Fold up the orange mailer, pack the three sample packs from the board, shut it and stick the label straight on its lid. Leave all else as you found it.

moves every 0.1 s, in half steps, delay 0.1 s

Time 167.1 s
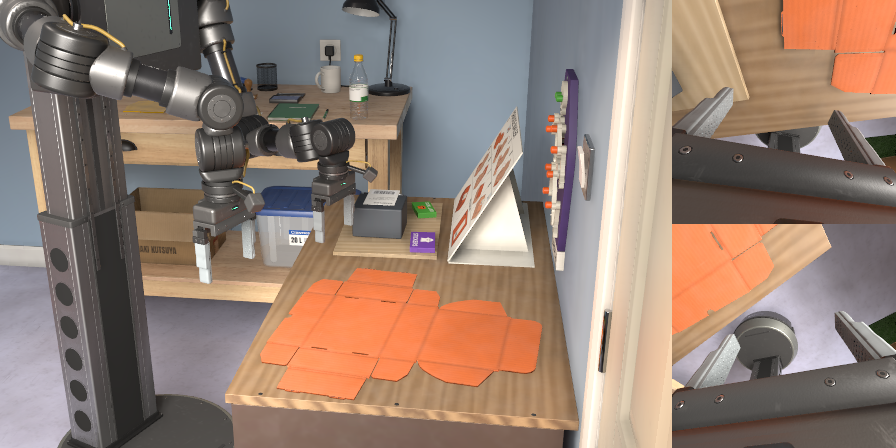C521 R448651594500600500448500415110e394556583 L494674694500600500448500415110e441634749

hold
B500500497
B500500488
B500500476
R497500498 B500500463
L498498496 B500500452
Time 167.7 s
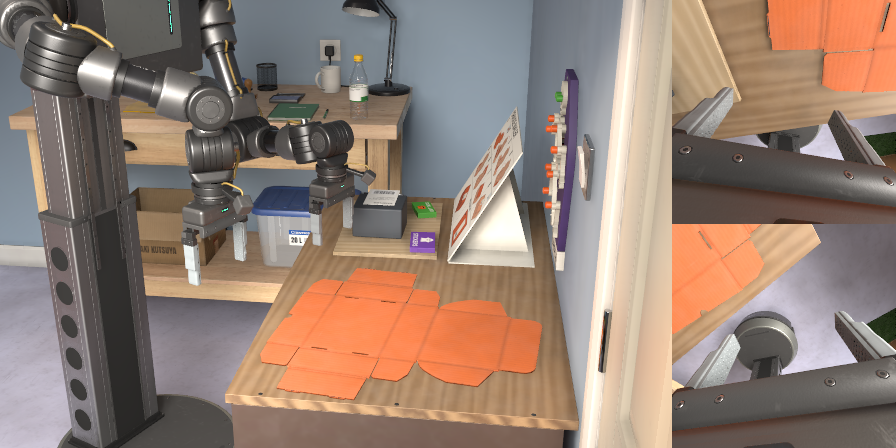C521 R440651590500600500443500418110e385556582 L492674687500600500443500418110e442634745

R495500497 B500500442
L497498498 B500500434
R497500501 L498500499 B500500428
B500500422
B500500419
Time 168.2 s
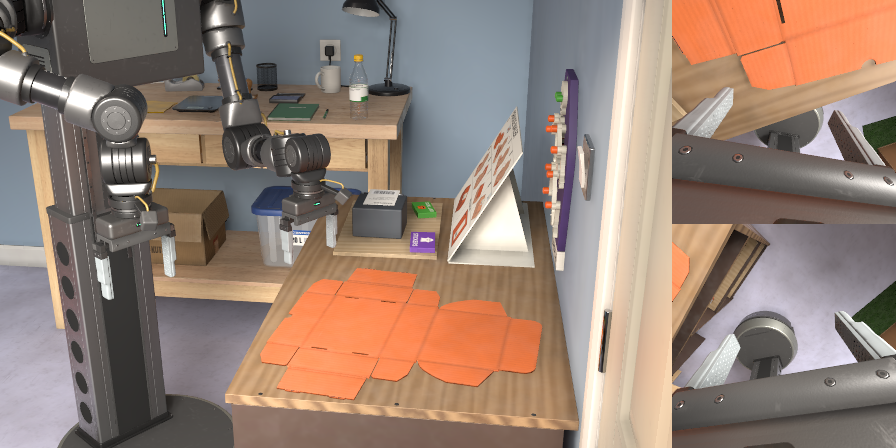C521 R404651576500600500425500434110e349556582 L477674658500600500425500434110e444634726

B500500417
B500500418
L499500502 B500500420
B500500425
B500500432
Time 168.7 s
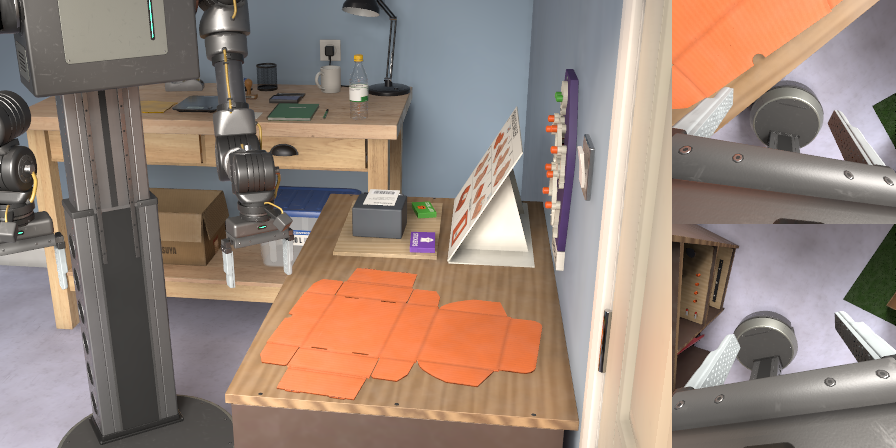C521 R358651572500600500409500458110e307556593 L452674629500600500409500458110e440634705

B500500440
B500500448
B500500459
R503498499 L503500502 B500500471
B500500484
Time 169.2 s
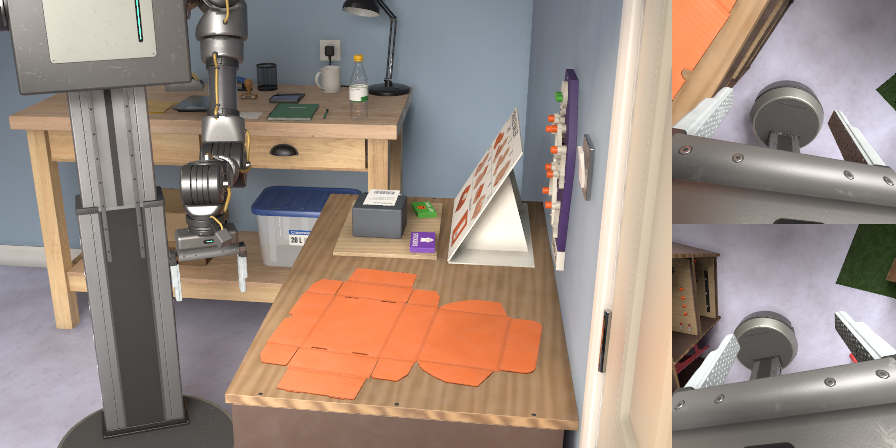C521 R331651576500600500403500474110e285556605 L433674616500600500403500474110e434634693

R507498500 L506500502 B502500495
L504500500 B511500500
B524500501
B538500501
B550500501
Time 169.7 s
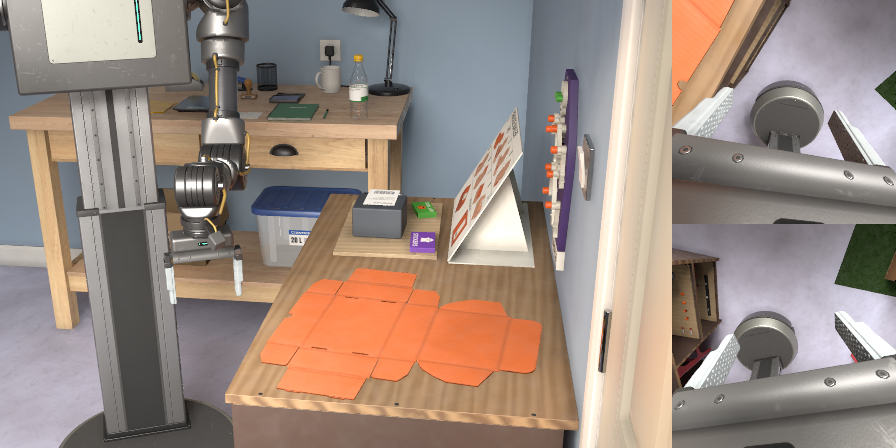C521 R333650569500600499403500475110e286556597 L435674609500600499403500475110e436634684

R499508490 B559500501
B564500500
B566500500
B566500501
B561500501
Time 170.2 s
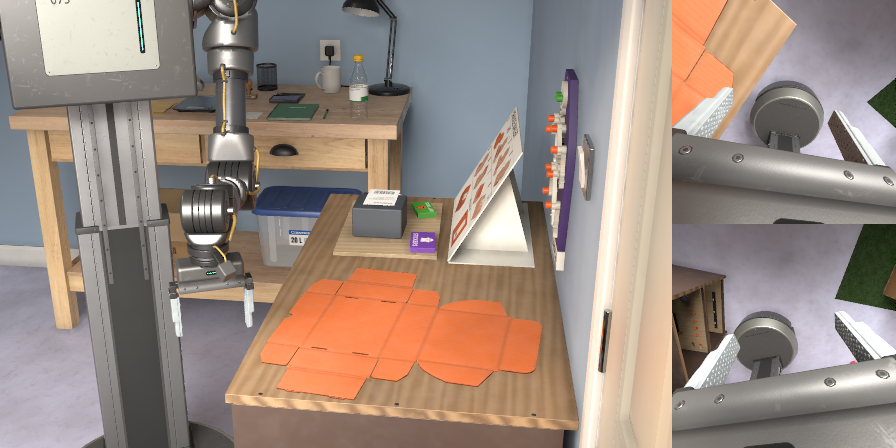C521 R341651537500600500403500475110e295557566 L443674577500600500403500475110e444634653

B555500501
B545500500
R500496504 B533500500
B519500500
B507500502
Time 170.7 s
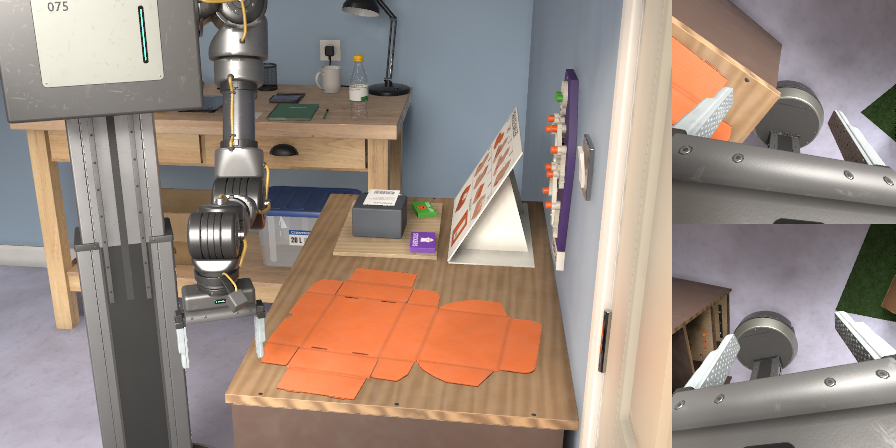C521 R347652516500600501403500475110e300557546 L449675556500600501403500474110e450634633

B500500507
B499500517
B499500528
R505502496 L504502498 B500500538
R507502497 B500500546
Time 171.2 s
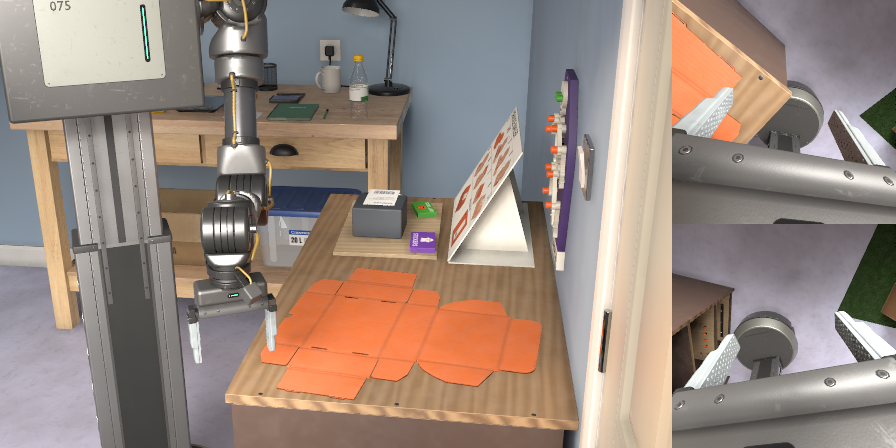C521 R357651514500600500405500468110e309557540 L456674562500600500405500468110e452634638

L503500502 B500500555
R502498504 B500500562
B500500569
L502500501 B500500575
B500500579
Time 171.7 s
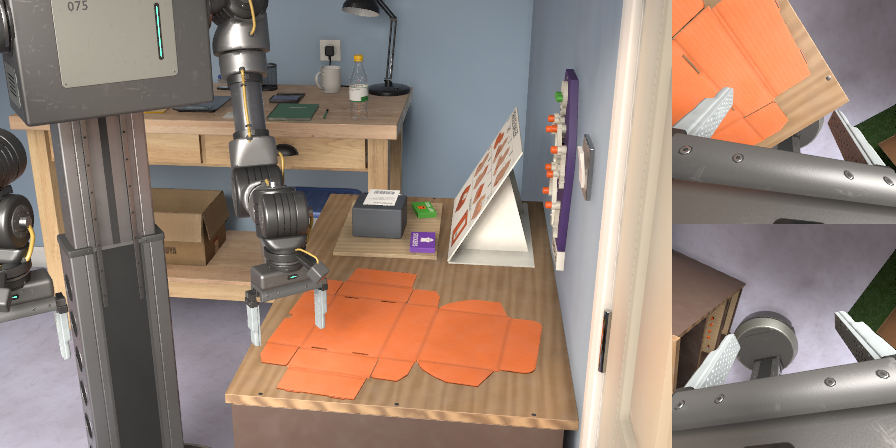C521 R394651513500600500415500447110e341557527 L479674582500600500415500447110e458634655

R503500499 B500500583
B500500585
L501498503 B500500585
B500500586
B500500585
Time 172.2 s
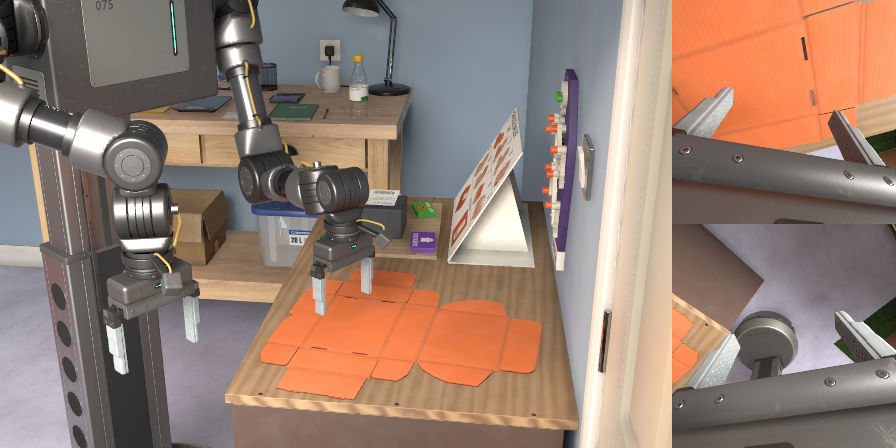C521 R440651524500600500434500425110e386557521 L502674614500600500434500424110e459634678

B500500583
B500500579
B500500574
B500500567
B500500562
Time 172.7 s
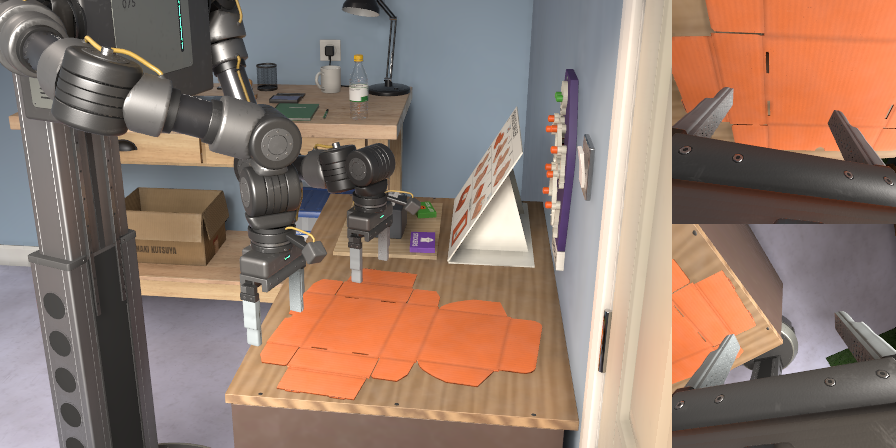C521 R479651545500600500457500410110e426557528 L513674649500600500458500409110e454634698

R498500499 L498500499 B500500553
R497500498 B500500545
L499500497 B500500535
B500500526
B500500516
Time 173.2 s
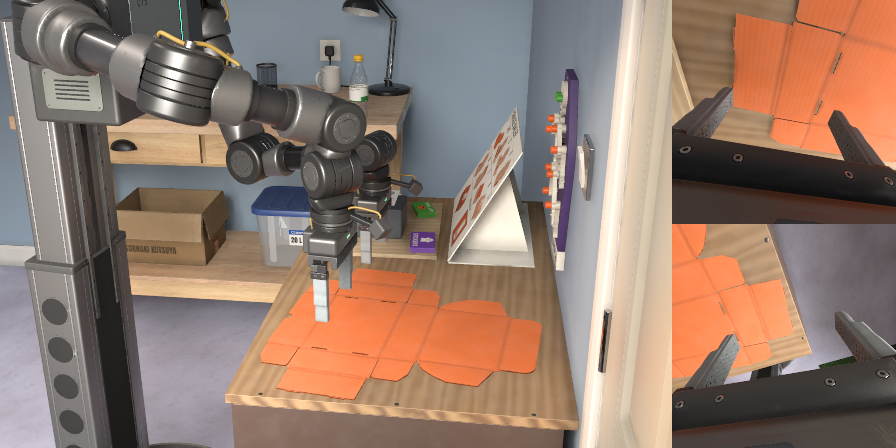C521 R496651561500600500471500404110e447557536 L515674669500600500472500404110e449634709

R498500496 L499498497
hold
hold
L498500499
hold
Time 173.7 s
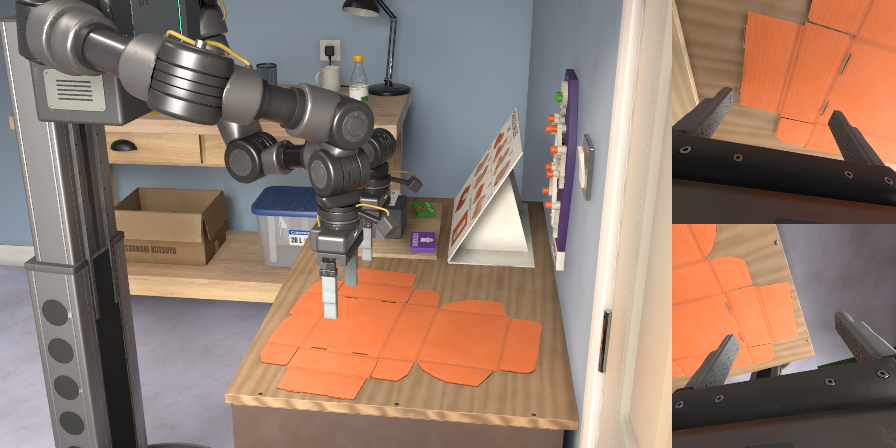C521 R497651561500600500473500404110e448557536 L514674670500600500473500404110e449634709

hold
hold
hold
hold
L503500495499502497500
L508500484499504494500
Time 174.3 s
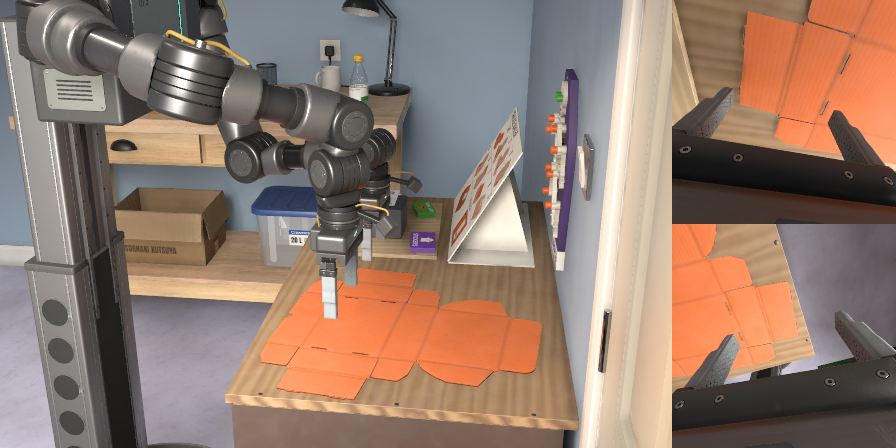C521 R497651561500600500473500404110e448557536 L514674670500600500473500404110e449634709

L517500466499506487500
L526498445496510481500
L530498424492514476500
L532494404488518471500
L526492383483522467500
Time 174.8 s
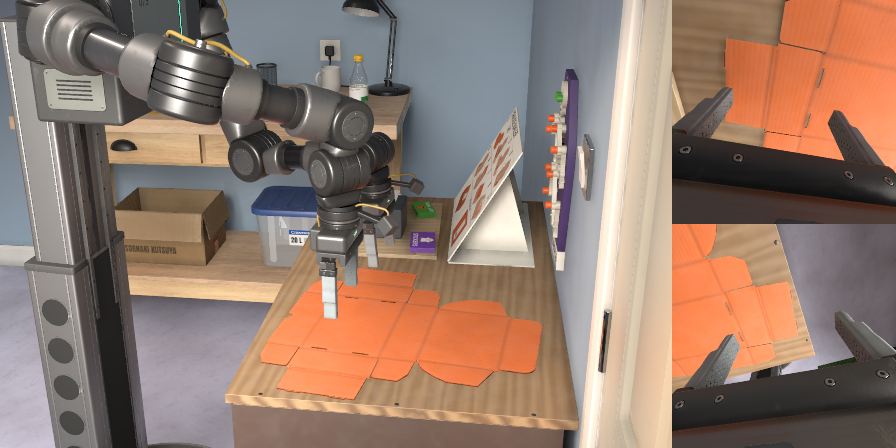C521 R497651561500600500473500404110e448557536 L520674657514599496465501406110e453632707

L515488362476528468500e520486480
L498486341470534469500e524482478
L474486331464538474500e529480478
L448484326461544479500e528478475
L428472324459552486500e538470475
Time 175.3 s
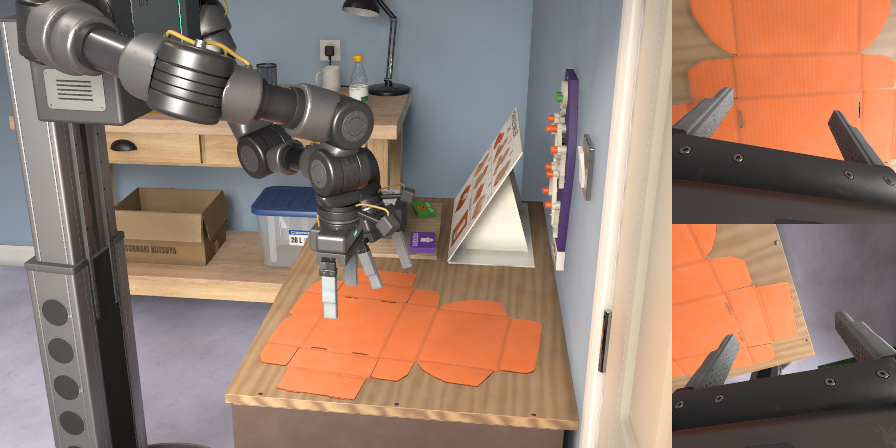C521 R497651561500600500473500404110e448557536 L520671620534588468441494419110e459627701

L416450336462562485500e557456475
L419428360470570480500e578440479
L429420399480572475500e591426485
L439432439492570476500e595414490
L446456477502568478500e593406493
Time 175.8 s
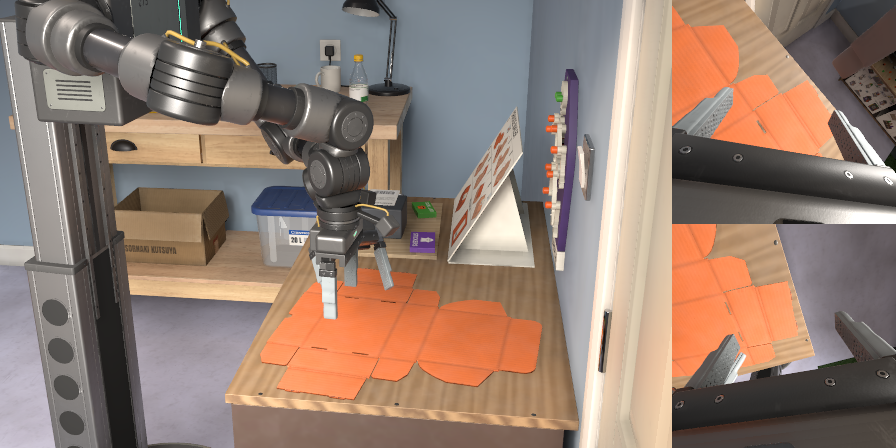C521 R497651561500600500473500404110e448557536 L502657586520572433407493465110e478612696

L455482511514564483500e586402496
L469502544522556488500e578400498
L488516571530548491500e568398501
L505524591535540494500e558400502
L522524605539530495500e550404504
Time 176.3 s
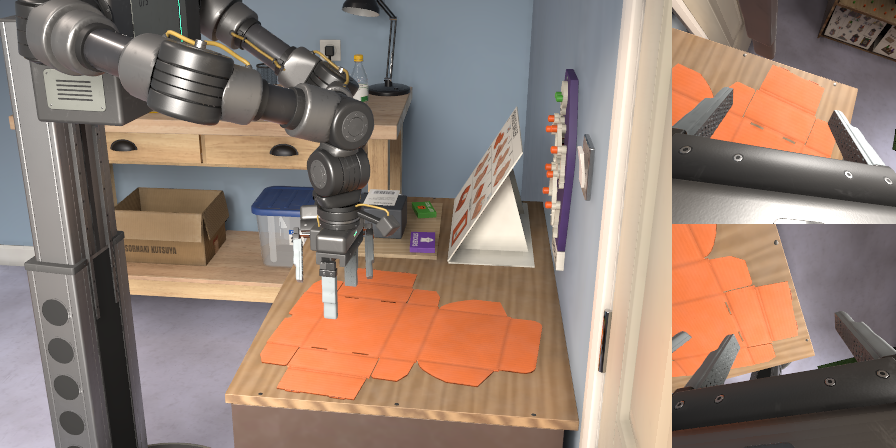C521 R497651561500600500473500404110e448557536 L494656593498581441401507512110e496588696

L536520614540522497500e543408504
L544512612540514497500e533418505
L544504605536510500500e524430504
L541500591530506498500e518442505
L536496576524502499500e514452504
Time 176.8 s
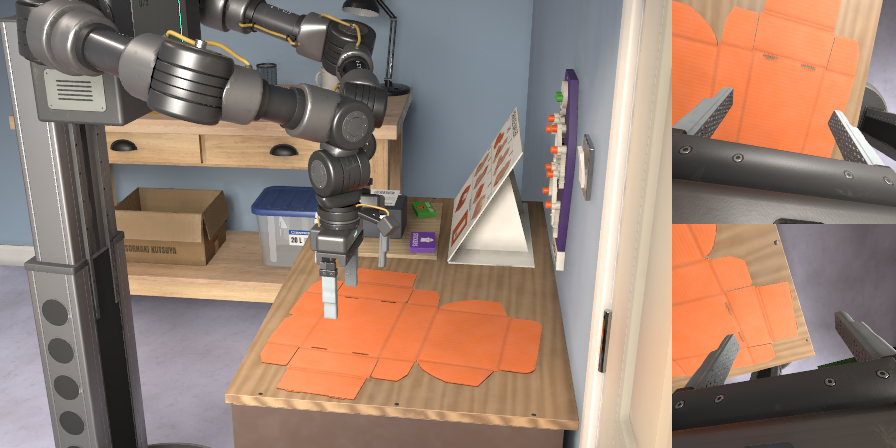C521 R497651561500600500473500404110e448557536 L503659620493595469404502528110e504569698

L526496555517500499500e509466504
L515496531512500500500
L506498513506500499500
hold
hold
